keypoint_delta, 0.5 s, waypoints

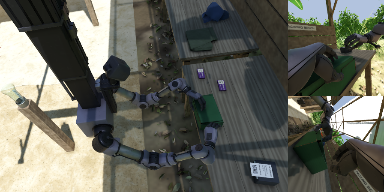R 320 1229 591, 62 54 57, -19 -59 78, 20, tips 15 28 124, 22 63 125, 5 65 125, -12 65 121, -32 66 109. L 241 1251 763, 15 70 -70, -79 51 34, 51, tips 17 -17 124, 24 -83 125, 5 -82 125, -14 -82 122, -35 -80 109. Base. Camera 1346, -9 81 58, 99 11 0

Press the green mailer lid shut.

R499500499501503496499497503t500499500i500501500m500500500r500500500l500500500 L497519500494503502502499498t500500500i500501500m500500500r501506500l500500500 B500500500
